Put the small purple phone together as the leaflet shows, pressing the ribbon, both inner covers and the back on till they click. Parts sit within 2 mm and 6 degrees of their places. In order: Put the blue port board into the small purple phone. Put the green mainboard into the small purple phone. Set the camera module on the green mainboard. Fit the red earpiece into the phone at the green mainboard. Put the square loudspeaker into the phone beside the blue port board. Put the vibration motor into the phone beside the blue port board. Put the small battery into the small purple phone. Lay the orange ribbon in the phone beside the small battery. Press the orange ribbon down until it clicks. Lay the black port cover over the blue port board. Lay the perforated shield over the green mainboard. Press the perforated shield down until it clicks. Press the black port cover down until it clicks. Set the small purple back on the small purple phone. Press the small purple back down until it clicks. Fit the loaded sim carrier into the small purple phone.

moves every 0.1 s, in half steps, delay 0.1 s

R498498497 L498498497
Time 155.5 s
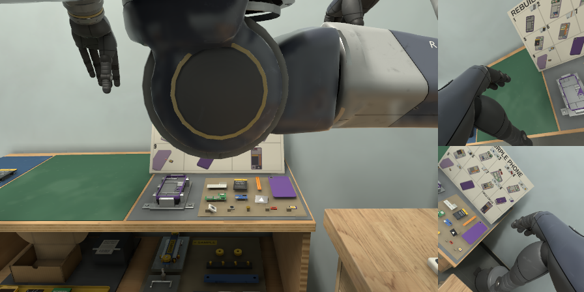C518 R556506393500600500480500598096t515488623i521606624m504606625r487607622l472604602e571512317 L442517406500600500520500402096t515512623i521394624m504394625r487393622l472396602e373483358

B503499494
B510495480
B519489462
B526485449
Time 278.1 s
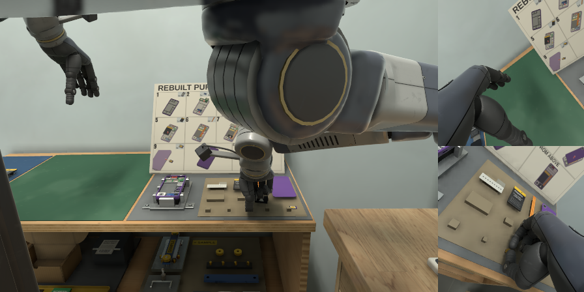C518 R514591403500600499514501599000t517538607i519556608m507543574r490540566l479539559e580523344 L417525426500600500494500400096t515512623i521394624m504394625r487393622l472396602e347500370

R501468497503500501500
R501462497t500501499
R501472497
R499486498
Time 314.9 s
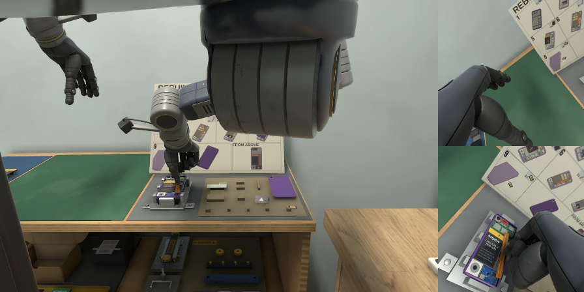C518 R470581424500600500505500600000t521544580i517547624m506543575r490540566l477539560e545511385 L417525426500600500494500400096t515512623i521394624m504394625r487393622l472396602e347500370

R502506499
R502506496500506500500
R502506496500516500500i500502501
R504506495500522500500i500503501
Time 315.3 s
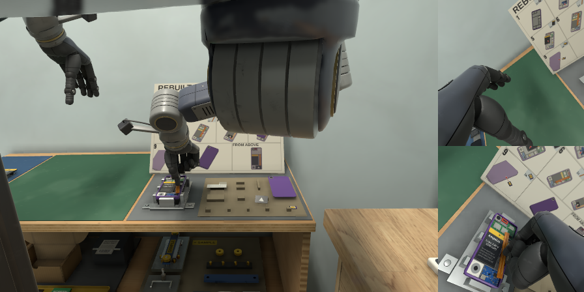C518 R470582424500600500509500600000t521544580i517546624m506543575r490540566l477539560e545511386 L417525426500600500494500400096t515512623i521394624m504394625r487393622l472396602e347500370

R504504495500526500500
R504506495499524498500i499503501e478506510
R507506496499520498500
R507504496499514498500
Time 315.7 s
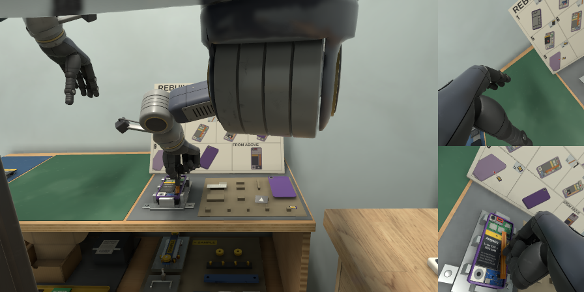C518 R471582423500600501526499597000t521544580i518546624m506543575r490540566l477539560e540513387 L417525426500600500494500400096t515512623i521394624m504394625r487393622l472396602e347500370

Ri499504501
R503502498500502500500
R503498498i499504501
R503496498
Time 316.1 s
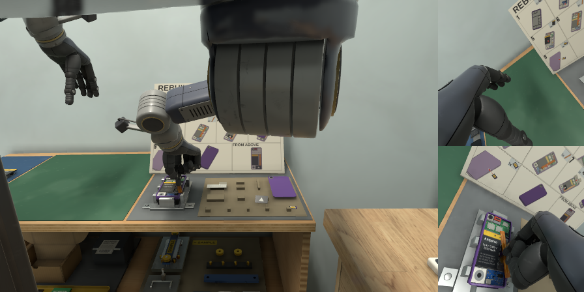C518 R471582423500600501531499595000t521544580i517546624m506543575r490540566l477539560e539514388 L417525426500600500494500400096t515512623i521394624m504394625r487393622l472396602e347500370

R502494499
R502492499i500502501
R501490497
R502488499500492500500i500501500
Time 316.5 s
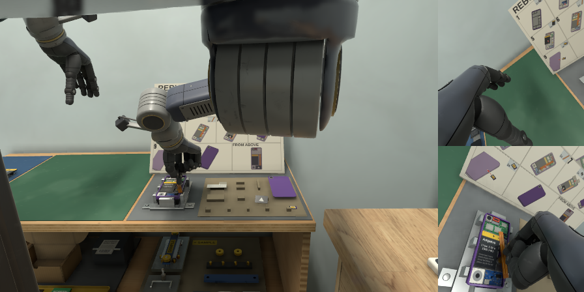C518 R471581423500600501531499595000t521544580i517548625m506543575r490540566l477539560e539513388 L417525426500600500494500400096t515512623i521394624m504394625r487393622l472396602e347500370

R503488501500478500500
R504486499500470500500e530482487
R506486501500466500500e533476485
R504486502500466500500
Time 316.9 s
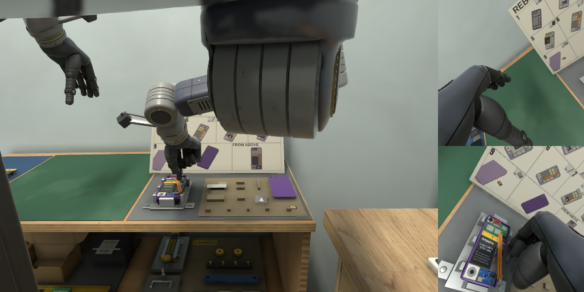C518 R472578424500600500514499599000t521544580i517548624m506543575r490540566l477539560e543511386 L417525426500600500494500400096t515512623i521394624m504394625r487393622l472396602e347500370

R503486505500466500500
R504488507501466502500
R506488506499466503500
R507490503498466501500e530484480
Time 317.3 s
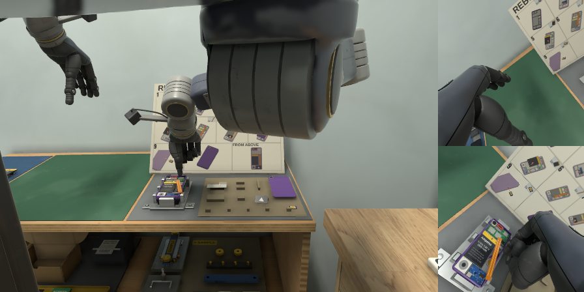C518 R472575425500600500487500599000t521544580i517548624m506543575r490540566l477539560e551507382 L417525426500600500494500400096t515512623i521394624m504394625r487393622l472396602e347500370

R505492504500468500500
R504494502501472502500
R503496501500482500500
R503496501500490500500
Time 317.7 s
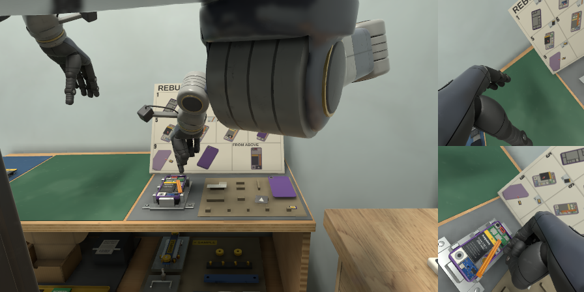C518 R473574426500600500465500594000t521544580i517548624m506543575r490540566l477539560e556505378 L417525426500600500494500400096t515512623i521394624m504394625r487393622l472396602e347499370

hold
hold
hold
R502510492500512500500
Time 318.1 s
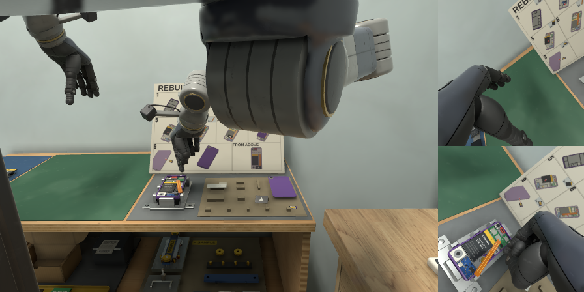C518 R473574427500600500462500593000t521544580i517548624m506543575r490540566l477539560e557505378 L417525426500600500494500400096t515512623i521394624m504394625r487393622l472396602e347499370

R505520482500522500500
R508524466500526500500
R512524456500530500500e494516506
R513518458500530500500
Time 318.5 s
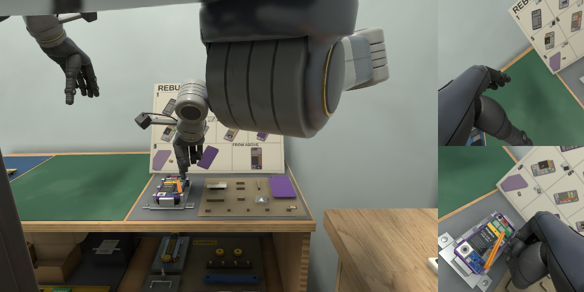C518 R475578421500600500478500598000t521544580i517548624m506543575r490540566l477539560e556508378 L417525426500600500494500400096t515512623i521394624m504394625r487393622l472396602e347499370

R511512466502528499500
R506506477500520500500
R502504489499510498500
R502506496
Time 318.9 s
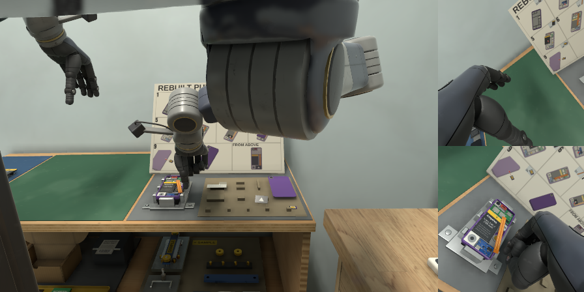C518 R477581415499600500496500600000t521544580i517548624m506543575r490540566l477539560e555511379 L417525426500600500494500400096t515512623i521394624m504394625r487393622l472396602e347499370

R501508497
R498506497
R495504496
R493500497
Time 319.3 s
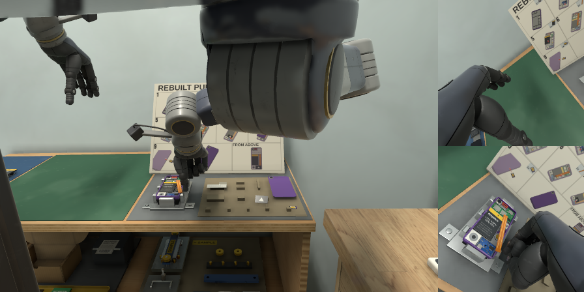C518 R476582415500600500497500600000t521544580i517548624m506543575r490540566l477539560e554512380 L417525426500600500494500400096t515512623i521394624m504394625r487393622l472396602e347500370

R492498496
R492498496
R494500494
R495500496
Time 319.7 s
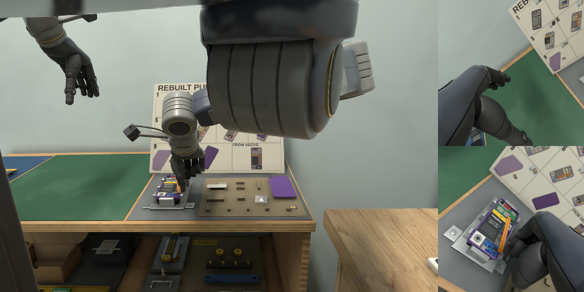C518 R475582415500600500496500600000t521544580i517548624m506543575r490540566l477539560e552513381 L417525426500600500494500400096t515512623i521394624m504394625r487393622l472396602e347500370

R495498496i499503501
R493498497
R493500497
R491500497
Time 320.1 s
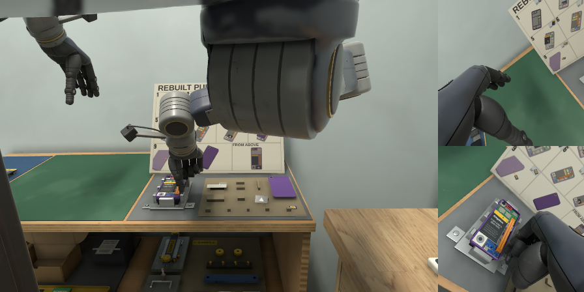C518 R474582414501600500497500600000t521544580i517550625m506543575r490540566l477539560e551513382 L417525426500600500494500400096t515512623i521394624m504394625r487393622l472396602e347500370

R489500498
R489500498i500501500
R486502497i500500501
hold
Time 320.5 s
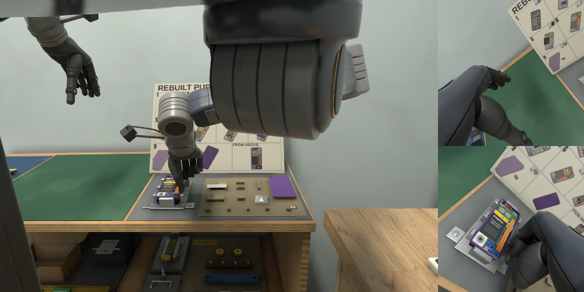C518 R474582414501600500497500600000t521544580i517550625m506543575r490540566l477539560e550514382 L418525426500600500494500400096t515512623i521394624m504394625r487393622l472396602e347500370

Ri500499500
Ri501497499
R485500496i501497499
R485496496
R483492497e493492504
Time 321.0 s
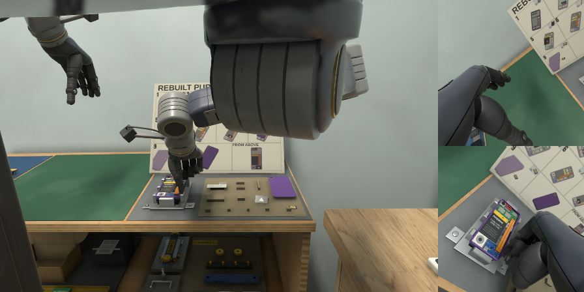C518 R474582415501600500498500600000t521544580i517548625m506543575r490540566l477539560e550514382 L418525426500600500494500400096t515512623i521394624m504394625r487393622l472396602e347500370

R481488508i501497499
R477486523
R468488545i500499499
R459494565i500503501e472500516
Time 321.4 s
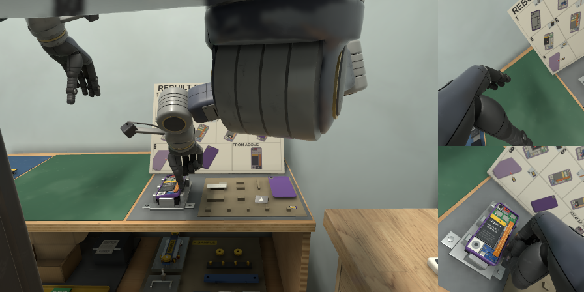C518 R474580418502600500498500600000t521544580i518541622m506543575r490540566l477539560e549512383 L418525426499600500494500400096t515512623i521394624m504394625r487393622l472396602e347500370

R453500567i499508503e466504518
R446502560e466506518
R444506539i497516508
R444508520i497519510
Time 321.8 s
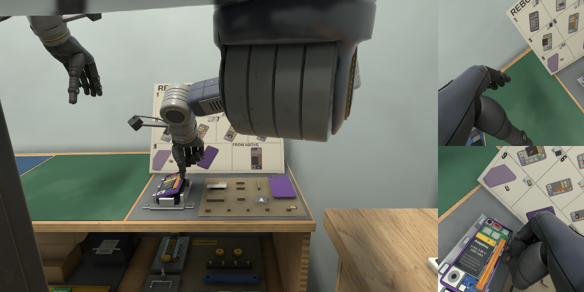C518 R474580431504600499497501600000t521543580i520529614m506543575r490540566l477539560e546511385 L419525426499600500494500400096t515512623i521394624m504394625r487393622l472396602e347500370

R444512506i497520511
R489512502
R510504493i500500501
R517500493i499503501
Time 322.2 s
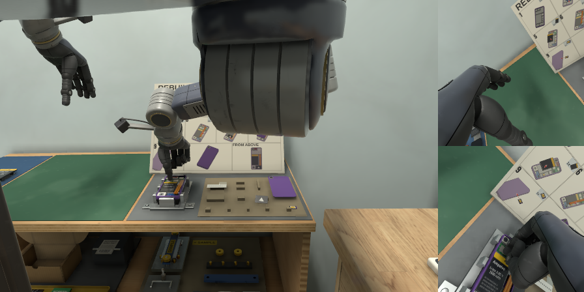C518 R464583433501600500496500600000t521544580i518548624m506543575r490540566l477539560e541513387 L415526427500600500495500400096t515512623i521394624m504394625r487393622l472396602e346500369

R515500497i499502501
R507500500i499501500
R504502499
R504500499
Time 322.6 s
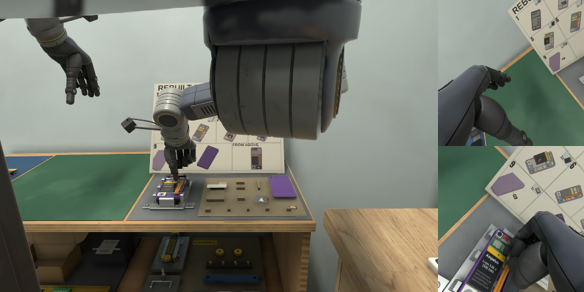C518 R468582433500600500496500600000t521544580i517549625m506543575r490540566l477539560e543513386 L417525426500600500494500400096t515512623i521394624m504394625r487393622l472396602e347500370

R507500496i499502501
R509500496i499503501
Ri500501500
R504502499i500497499
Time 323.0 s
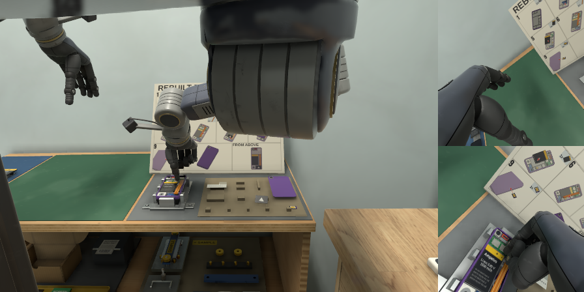C518 R469582433500600500497500600000t521544580i517549625m506543575r490540566l477539560e544513386 L417525426500600500494500400096t515512623i521394624m504394625r487393622l472396602e347500370

R502500499i500499500
hold
R501496497
R499492498
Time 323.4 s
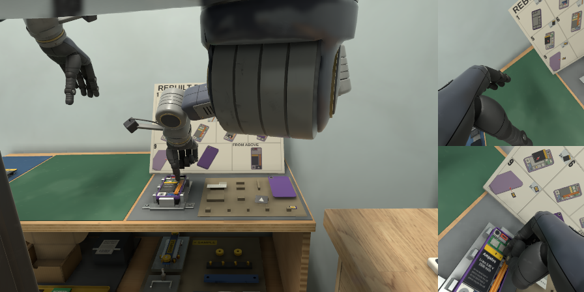C518 R469583433500600500497500600000t521544580i517547624m506543575r490540566l477539560e545514385 L417525426500600500494500400096t515512623i521394624m504394625r487393622l472396602e347500370

R499488498
R501488497500498500500
R503482493500488500500
R507476488501478502500e527478487
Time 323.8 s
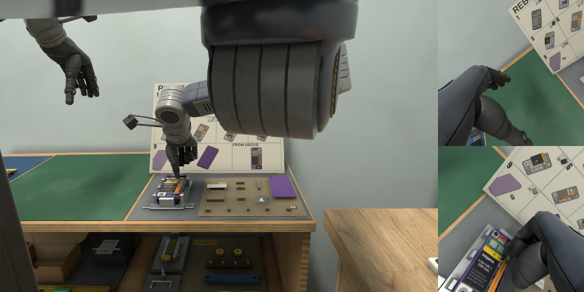C518 R469580433500600500495500600000t521544580i517547624m506543575r490540566l477539560e545513385 L417525426500600500494500400096t515512623i521394624m504394625r487393622l472396602e347500370

R514474481501474502500
R518476476500472500500
R515482476500472500500
R513488480500474500500
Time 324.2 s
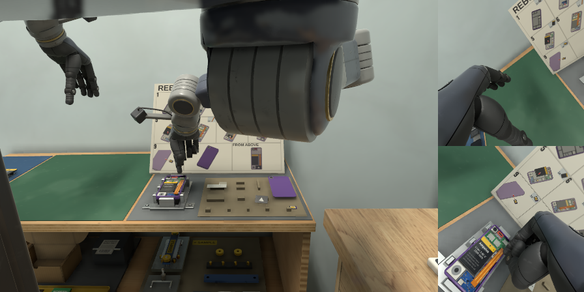C518 R472575429500600500475500597000t521544580i517547624m506543575r490540566l477539560e552508381 L417525426500600500494500400096t515512623i521394624m504394625r487393622l472396602e347500370

R510492486500482500500
R504494492500490500500
R502498496500494500500
hold
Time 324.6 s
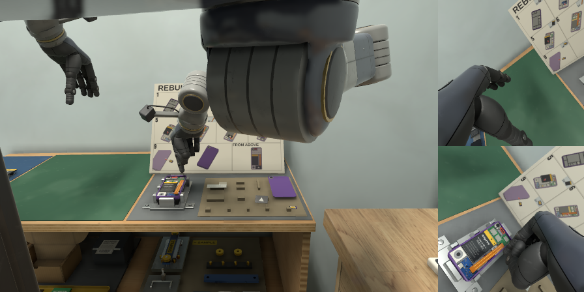C518 R473574427500600500463500593000t521544580i517547624m506543575r490540566l477539560e557507378 L417525426500600500494500400096t515512623i521394624m504394625r487393622l472396602e347500370

R501500497
hold
R499500498500502500500
R499504503500512500500
R499510510500520500500e483506514
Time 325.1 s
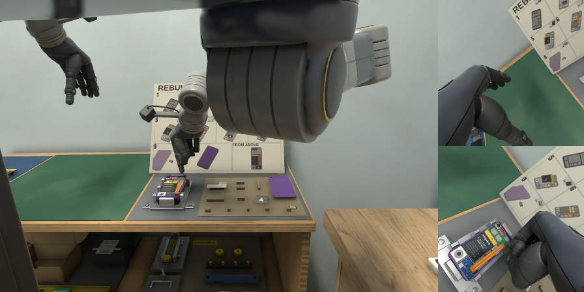C518 R473574427500600500464500593000t521544580i517547624m506543575r490540566l477539560e557507378 L417525426500600500494500400096t515512623i521394624m504394625r487393622l472396602e347500370

R497520517500526500500e476512521
R496526519500530500500e468522521
R497524517500532500500e470520520
R497516514500530500500
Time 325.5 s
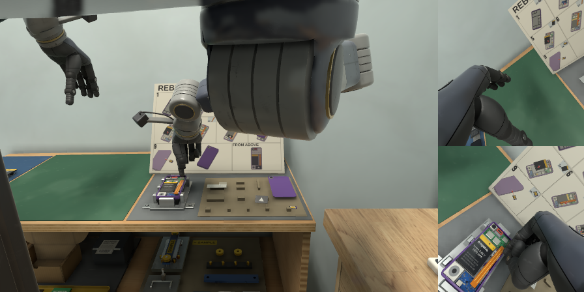C518 R473579431500600500484500599000t521544580i517547624m506543575r490540566l477539560e552510381 L417525426500600500494500400096t515512623i521394624m504394625r487393622l472396602e347500370

R498510508500518500500
R499504503500508500500
R502504499
R501506497
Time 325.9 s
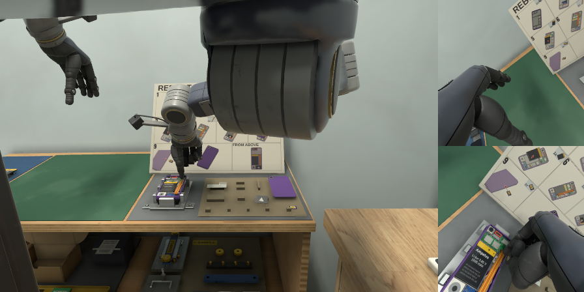C518 R472581433500600500496500600000t521544580i517547624m506543575r490540566l477539560e548512384 L417525426500600500494500400096t515512623i521394624m504394625r487393622l472396602e347500370

R501506497
R501506497
R499502498
R499500498i500501500
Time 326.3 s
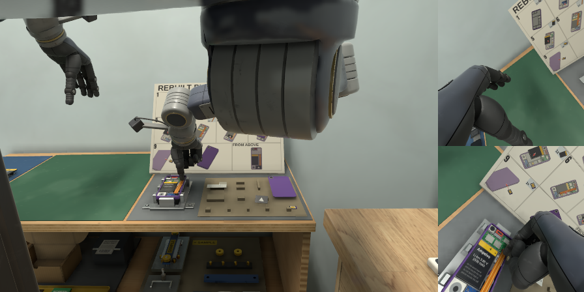C518 R472582433500600500496500600000t521544580i517547624m506543575r490540566l477539560e547513384 L417525426500600500494500400096t515512623i521394624m504394625r487393622l472396602e347500370

R499500498
R498500497i500501500
R498500497
hold
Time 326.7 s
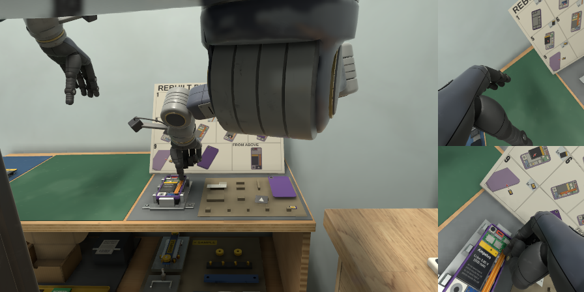C518 R472582433500600500496500600000t521544580i517547624m506543575r490540566l477539560e547513384 L417525426500600500494500400096t515512623i521394624m504394625r487393622l472396602e347500370

R499496498
R501492497
R502490499i500498500
R502488499
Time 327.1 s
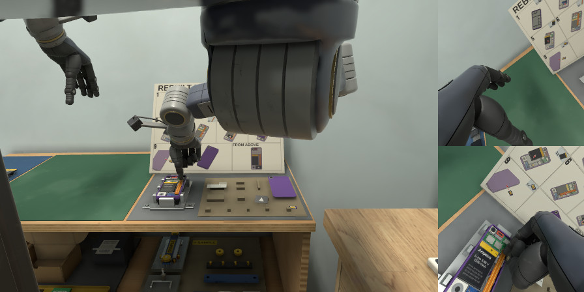C518 R471581432500600500496500600000t521544580i517548624m506543575r490540566l477539560e547513384 L417525426500600500494500400096t515512623i521394624m504394625r487393622l472396602e347500370

R501484494500490500500i500499500
R503480491500478500500i500501500e519482490
R508476483501472502500e529478483
R509474477501472502500
